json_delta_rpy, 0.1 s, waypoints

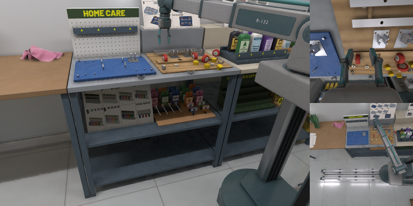R 350 -741 917, 1 0 -100, -100 -3 -1, 45. Base. Camera 744 518 1202, -23 -84 -49, -97 25 1

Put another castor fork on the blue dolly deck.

{"arm": {"position": {"x": -65.7, "y": -13.7, "z": -10.0}, "rotation": {"roll": 0.0, "pitch": 0.3, "yaw": 0.5}}}
